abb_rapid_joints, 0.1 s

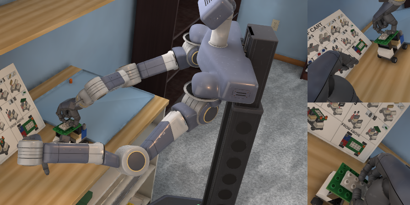R joints -14 68 -61 64 17 -104 86, 556 75 122, 2 -1 -100, 89 -46 2, 8, tips 18 31 107, 18 62 108, 7 45 64, -10 42 57, -21 42 52. L joints 42 73 -38 33 90 -101 -67, 583 337 170, -11 -34 -94, -50 83 -24, 96, tips 15 12 123, 21 -106 124, 4 -106 125, -13 -107 122, -28 -104 102. Torso joints 488. Base. Camera 258 1388 1098, -1 -85 -53, -99 -5 11
T_ROB_R: MoveAbsJ [-14.2,67.7,-60.8,64.0,16.8,-104.3,85.9], vmax, fine, tool0;
T_ROB_R: g_MoveTo 7.7;
T_ROB_R: Set_thumb [17.8,30.6,106.7];
T_ROB_R: Set_index [17.8,62.0,108.1];
T_ROB_R: Set_middle [6.6,44.6,64.1];
T_ROB_R: Set_ring [-10.1,42.4,56.9];
T_ROB_R: Set_little [-21.4,41.6,51.9];
T_ROB_L: MoveAbsJ [41.7,73.3,-37.6,33.1,90.3,-101.2,-67.1], vmax, fine, tool0;
T_ROB_L: g_MoveTo 96.0;
T_ROB_L: Set_thumb [15.1,12.0,123.1];
T_ROB_L: Set_index [21.1,-105.7,124.2];
T_ROB_L: Set_middle [4.0,-106.2,125.3];
T_ROB_L: Set_ring [-12.5,-106.9,121.5];
T_ROB_L: Set_little [-28.1,-104.4,102.2];
Set_torso [488.0];
Set_base [0.0,0.0,0.0];

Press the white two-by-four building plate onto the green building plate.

T_ROB_R: MoveAbsJ [-14.2,67.7,-60.8,63.8,16.8,-104.2,85.9], vmax, fine, tool0;
T_ROB_R: g_MoveTo 0.0;
T_ROB_R: Set_thumb [17.8,35.6,104.7];
T_ROB_R: Set_index [18.8,55.0,105.0];
T_ROB_R: Set_middle [6.6,44.6,63.1];
T_ROB_R: Set_ring [-10.1,42.7,56.5];
T_ROB_R: Set_little [-21.4,41.3,51.2];
T_ROB_L: MoveAbsJ [41.7,73.4,-37.6,32.9,90.3,-101.1,-67.2], vmax, fine, tool0;
